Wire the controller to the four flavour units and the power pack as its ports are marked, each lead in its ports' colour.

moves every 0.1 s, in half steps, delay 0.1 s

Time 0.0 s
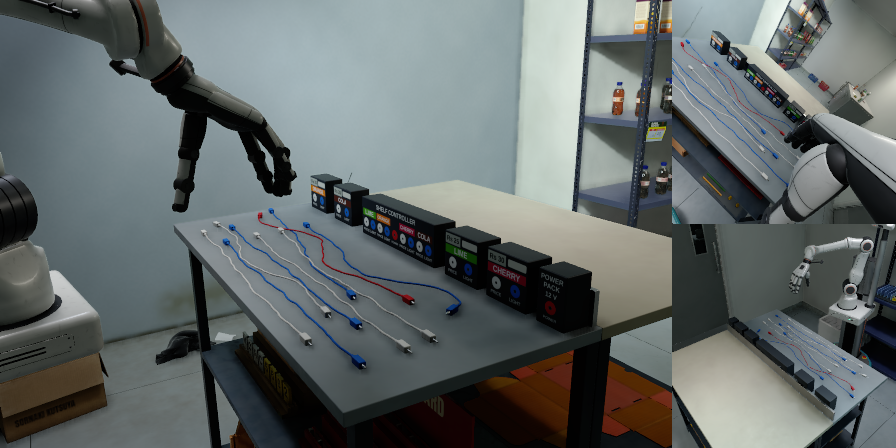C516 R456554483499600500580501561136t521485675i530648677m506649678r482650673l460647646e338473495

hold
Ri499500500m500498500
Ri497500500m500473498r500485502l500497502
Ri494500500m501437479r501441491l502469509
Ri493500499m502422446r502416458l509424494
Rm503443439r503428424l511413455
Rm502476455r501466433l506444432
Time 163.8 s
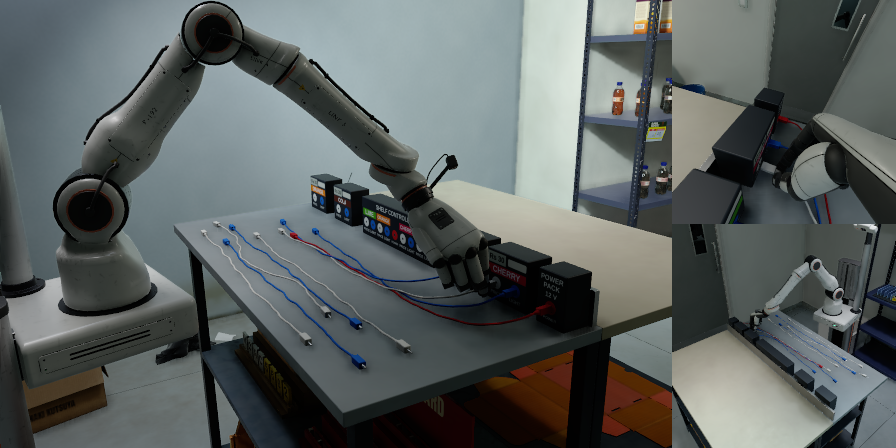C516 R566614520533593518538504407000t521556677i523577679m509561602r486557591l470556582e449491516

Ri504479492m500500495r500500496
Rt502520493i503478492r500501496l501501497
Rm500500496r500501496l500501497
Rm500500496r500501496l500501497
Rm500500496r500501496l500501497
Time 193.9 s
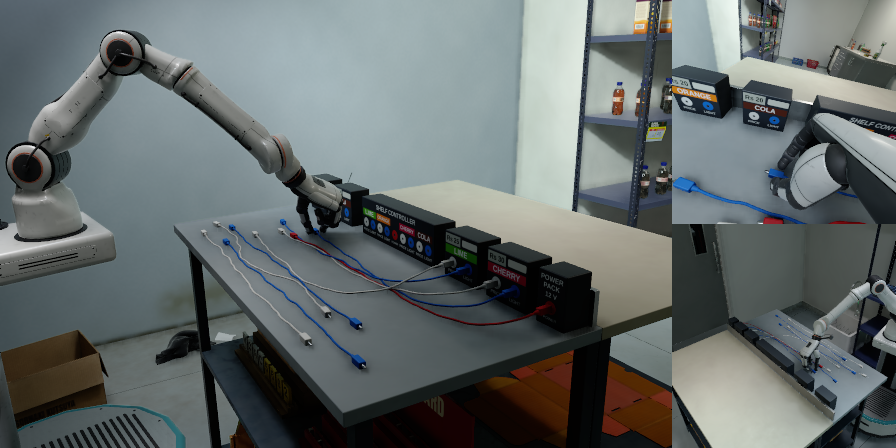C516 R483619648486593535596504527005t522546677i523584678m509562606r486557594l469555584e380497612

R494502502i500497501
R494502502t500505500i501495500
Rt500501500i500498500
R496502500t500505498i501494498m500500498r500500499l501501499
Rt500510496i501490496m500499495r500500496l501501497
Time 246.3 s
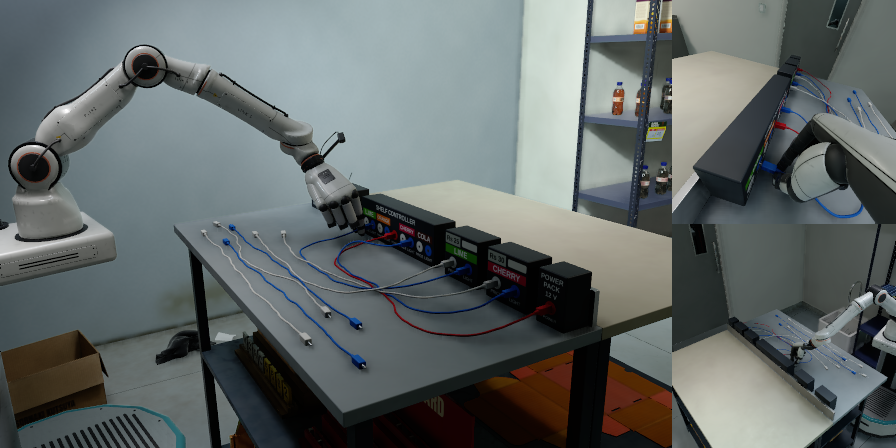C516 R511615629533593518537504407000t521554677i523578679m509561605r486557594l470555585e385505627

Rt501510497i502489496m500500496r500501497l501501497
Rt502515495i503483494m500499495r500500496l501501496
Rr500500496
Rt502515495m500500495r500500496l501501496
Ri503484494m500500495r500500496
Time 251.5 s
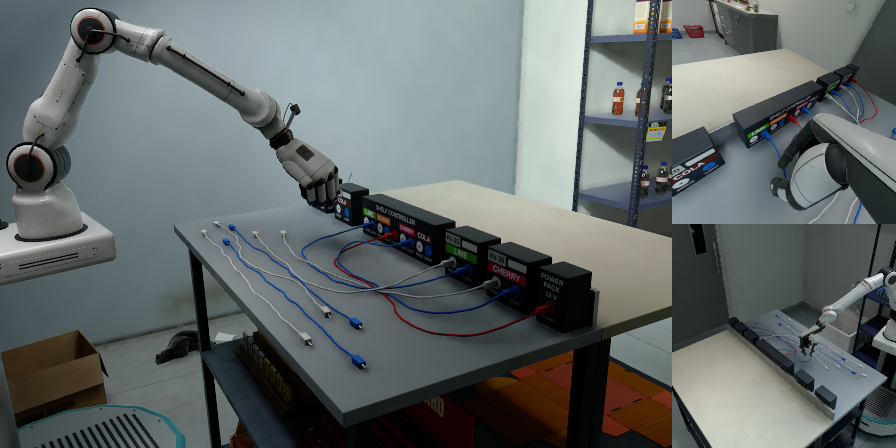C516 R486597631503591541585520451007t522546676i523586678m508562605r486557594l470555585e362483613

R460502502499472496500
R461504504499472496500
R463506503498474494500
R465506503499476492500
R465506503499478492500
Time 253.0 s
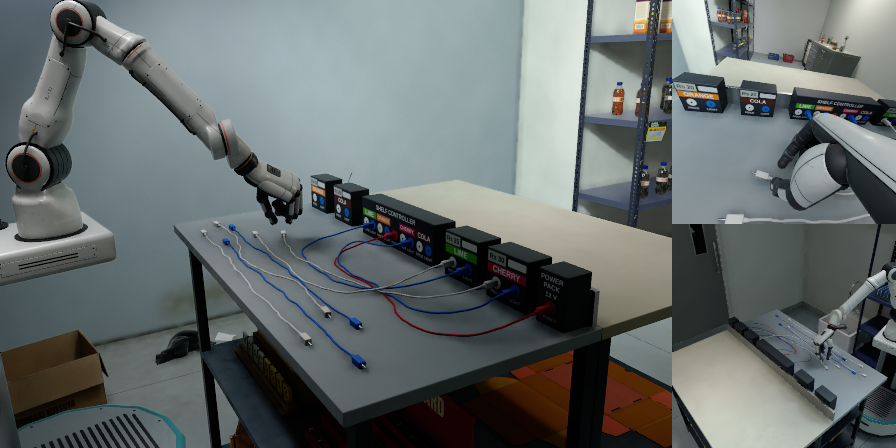C516 R459610637493593537600504508006t522546676i523586678m508562605r486557594l470555585e356480610

hold
hold
hold
R501502508
R500510517
R500518523
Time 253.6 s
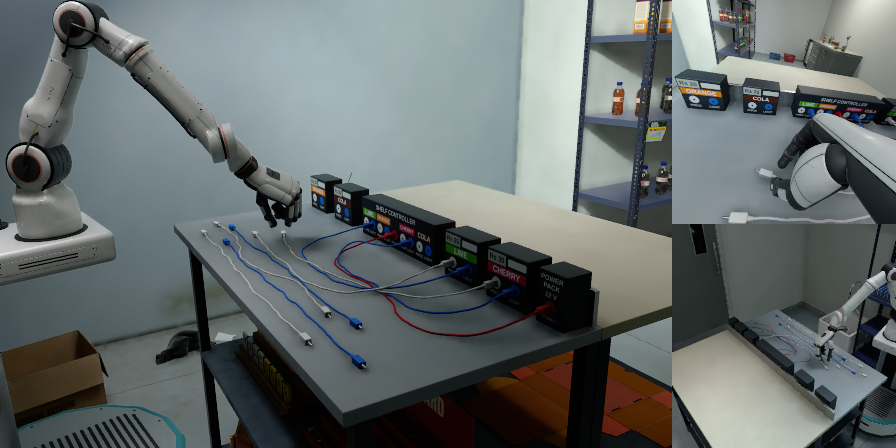C516 R459611639493593537600504508006t522546676i523586678m508562605r486557594l470555585e357480611

R501524525
R501526519
R500524511m499500500
R500518504
R501512502
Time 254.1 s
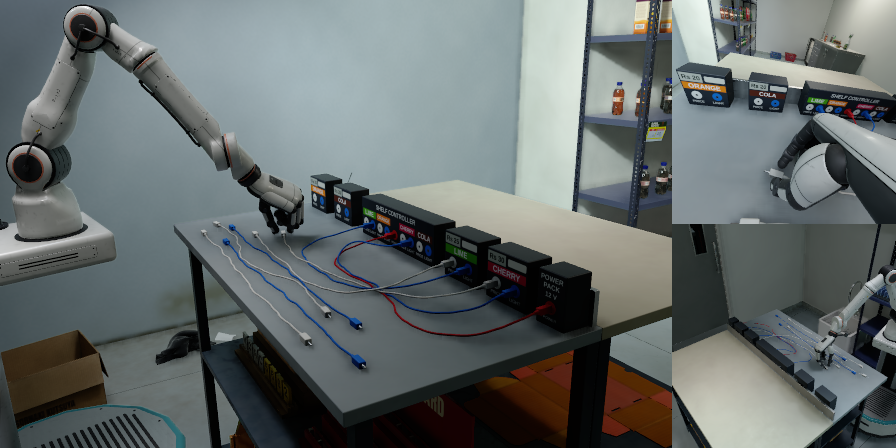C516 R460618644493593537600505508007t522546676i523586678m508562605r486557594l470555585e362483612

Rm499500500
Rt500501500m501500500
Rt500505499i500498499m501500498r500500498l501500499
Rt500508498i500494498m501500495r500500496l501501496
Rt500509498i500493498r500500496
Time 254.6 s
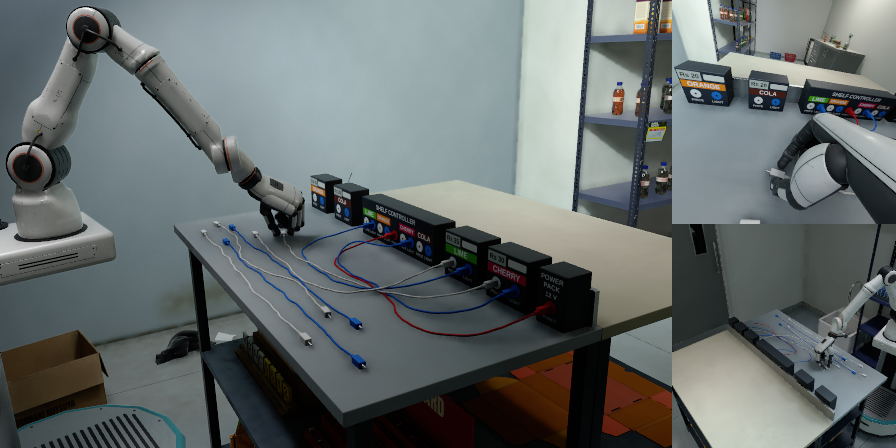C516 R460619644493593537600504508004t522548676i524584677m508562604r486557593l470555584e362483612

R497500499t500509497i501493498m500500495r500500496l501501496
R497498499i500494498m501500496r500500496l501501496
R498498501t500508497i500493498m501500496r500501496
Rt500504499i500497499m501500496r500501496l500501497
Rt500501500i500500501m500500496r500501496l500501497
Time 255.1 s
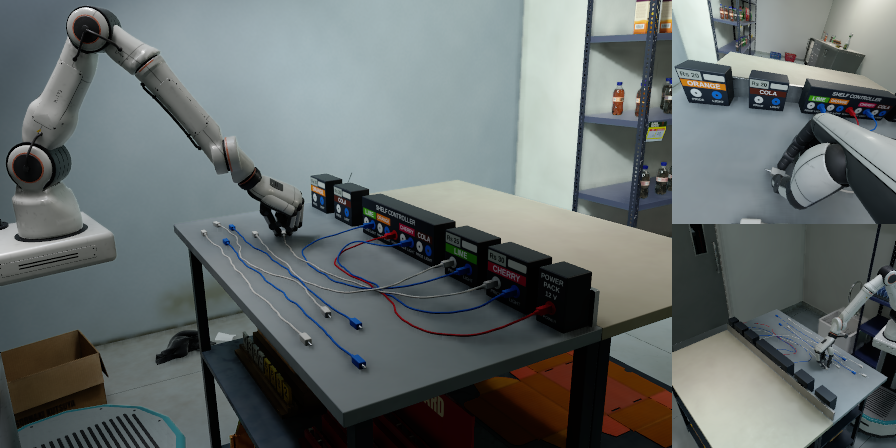C516 R460619644493593537600505508000t522551675i523581676m509562597r486558586l470557578e362483612

Rm500500496r500501496l500501497
Ri500499500m500501496l500501498
Rt500503500i500498499m500501498r499502498
R497498499
R497490499r500501500
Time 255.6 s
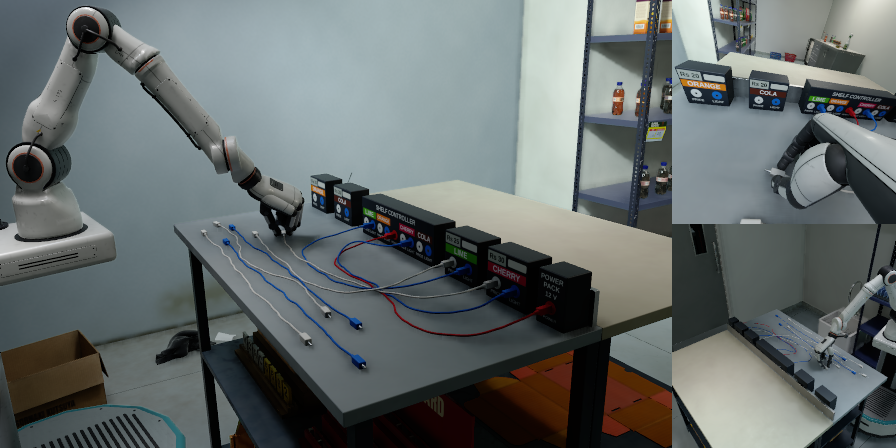C516 R460619644493593537600504508001t522550676i523582677m509563592r486560582l469559574e362483612

R499480498
R503466497500502500500
R507454491500506500500t500503499
R513452484501512502500
R519454478501516504500t500505499i500496499
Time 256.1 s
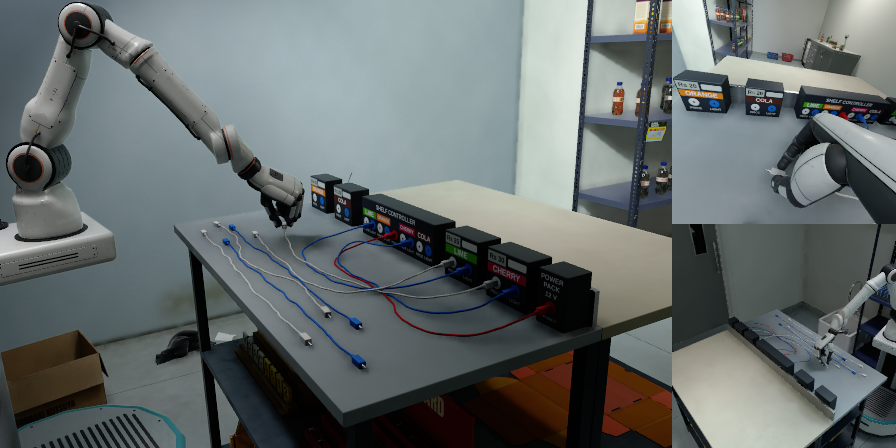C516 R462610642494593537600505503001t522550676i523582677m509563592r486560582l469559574e357480612

R526458471500518506500t500506499i500495499m500500498r499501499l500500499
R529466468500518506500t500507498i501493498r499501498
R534472464500520506500t500508498i501492498m500500498
R535476461501522508500t501509497i502491497r500501498l500501499
R537480461501524508500m500501499
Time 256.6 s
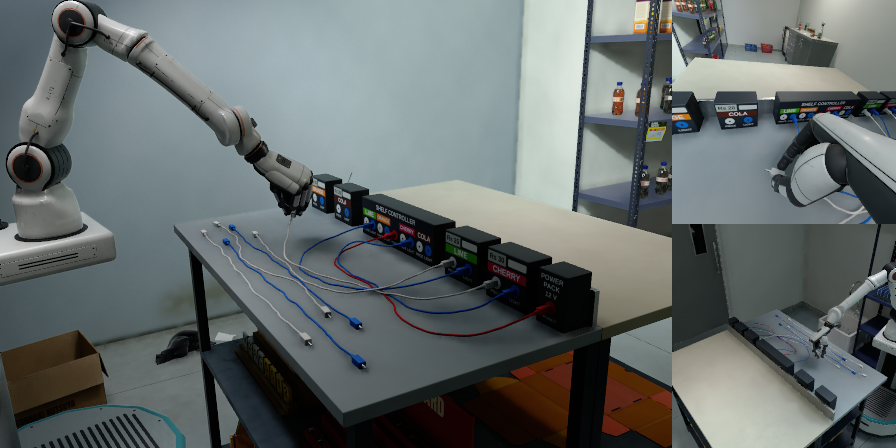C516 R470601633495592539598512484000t521551676i523581677m510563590r485561580l469559573e356480611

R538484460501526508500t501511497i502490497
R541486457501530508500i501490497m500500499
R544488452501532508500
R546492451502534506500
R548496450501534502500
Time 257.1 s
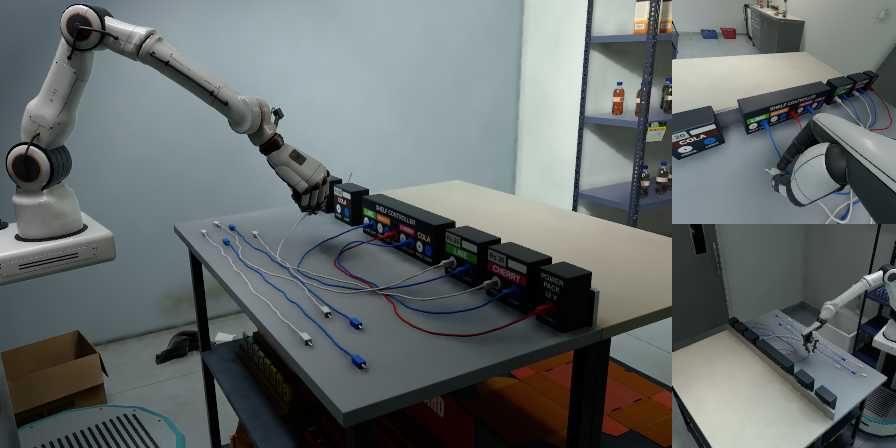C516 R483598621500591542588520458000t522551676i523581677m510564589r486561580l468560573e362483609

R546496453498534501500
R545498455497534499500
R544500458496534495500
R541502461495532493500
R541504466493530492500
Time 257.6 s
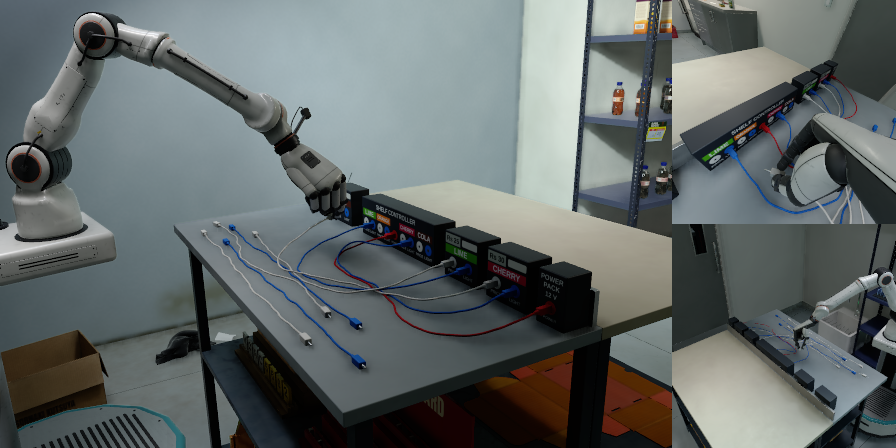C516 R497598608514591539571518432000t522551676i523581677m510564589r486561580l468560573e369488608

R543506467491528493500
R547510465491530493500
R552516463491532493500
R561526464489532493500
R565532469489532493500
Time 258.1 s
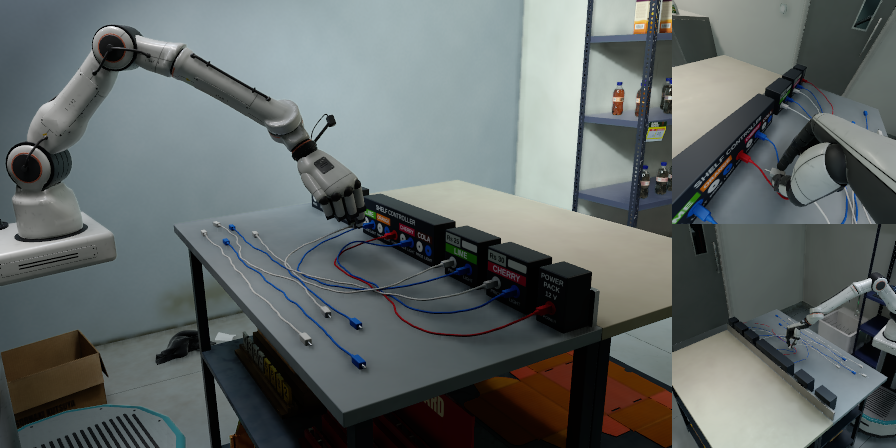C516 R510602598527592527552510415000t522551676i523581677m510564589r486561580l468560573e377494609

R558536483494526496500
R545536496497516497500
R529528502497508497500
R517520506
R507508506
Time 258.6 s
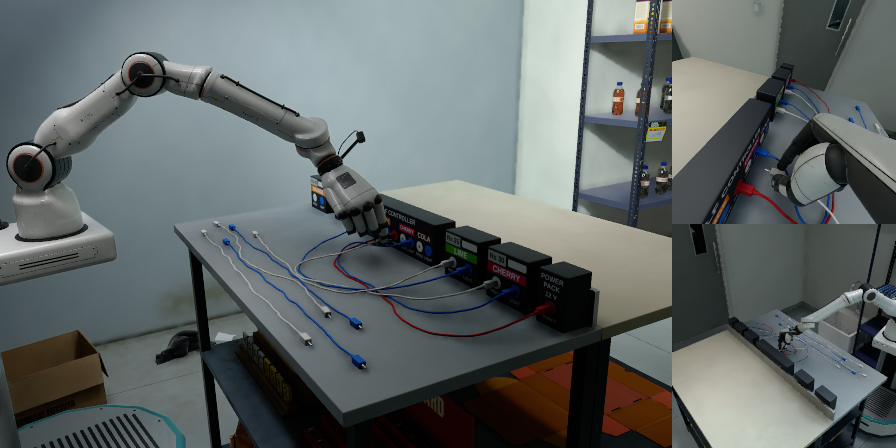C516 R524611594533593518538505408000t522552676i523581677m510564589r486561580l468560573e391510612

Rt501506498i501493498
Rt500503499i500497499
Rm500500501r500499501l501499501
Rm500499502
Rm500499503r500499502l501499502
R496498501
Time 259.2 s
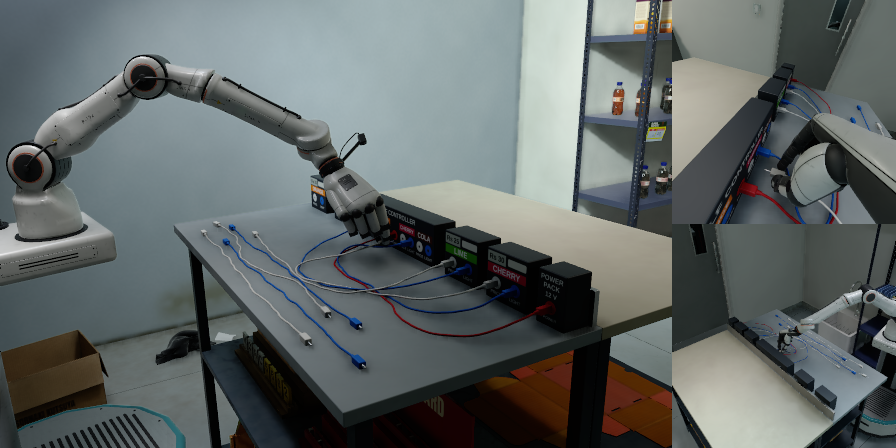C516 R524612594533593518538504408000t521551676i523581677m510563591r486560581l469559573e391511612

hold
hold
hold
R507498506
R515498511
R520498514
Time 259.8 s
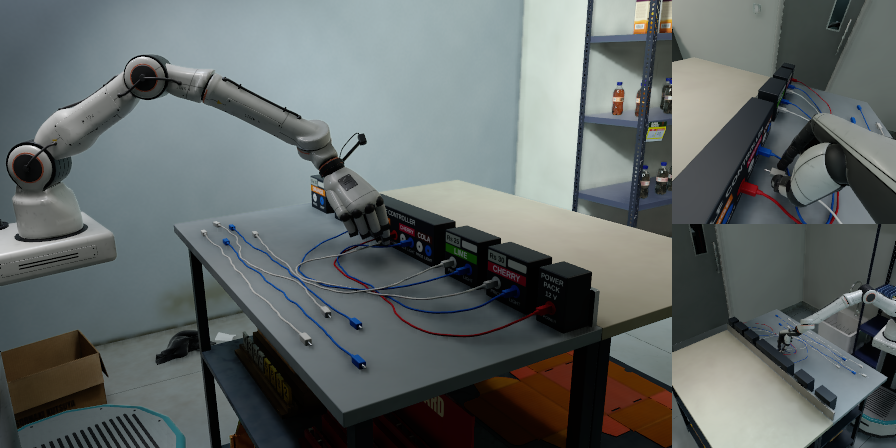C516 R525612595533593518538504408000t521551676i523581678m510563592r486560582l469559574e392512612

R518496513
R514496510t501506499i501496499
R508496505t500505499
R506498504
R506496504
